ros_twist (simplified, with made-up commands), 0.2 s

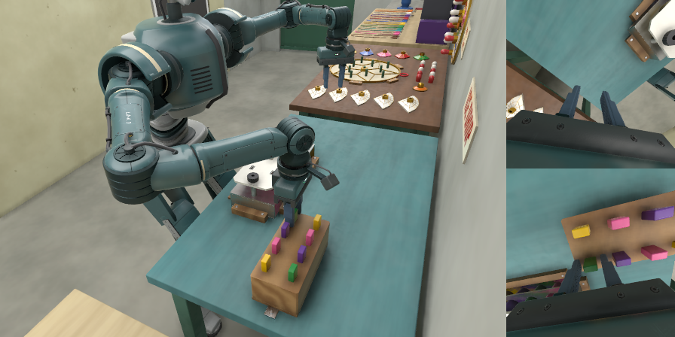R 449 -230 93, 0 1 -100, -1 -100 -1, 36. L 384 330 194, 0 1 -100, -88 -47 0, 38. Base. Camera 645 -785 627, -38 73 -57, 90 43 -5

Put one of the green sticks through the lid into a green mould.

right_twist: {linear: {x: 0.000, y: 0.000, z: 0.000}, angular: {x: 0.00, y: 0.00, z: 0.00}}
right_gripper: {position: 0.018}
left_twist: {linear: {x: 0.000, y: 0.000, z: 0.000}, angular: {x: 0.00, y: 0.00, z: 0.00}}
left_gripper: {position: 0.038}
cmd_vel: {linear: {x: 0.000, y: 0.000}, angular: {z: 0.00}}
